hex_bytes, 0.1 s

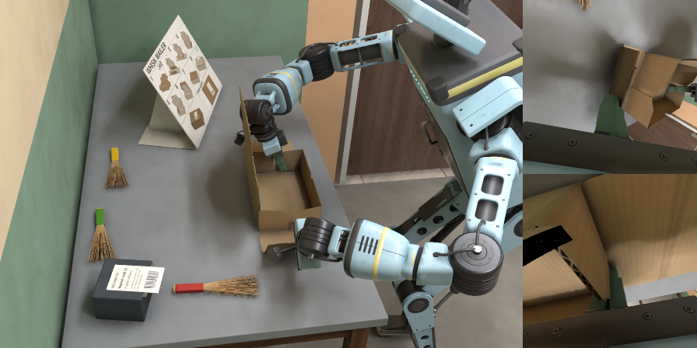R 87 1041 1429, 39 92 5, -12 0 99, 2. L 116 1002 1038, -10 77 63, -11 -64 76, 0. Base. Camera 1062, 1 60 80, 100 -2 0

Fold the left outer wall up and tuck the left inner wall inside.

800800800800800800FFF80681785F7F78047FCD16800800800
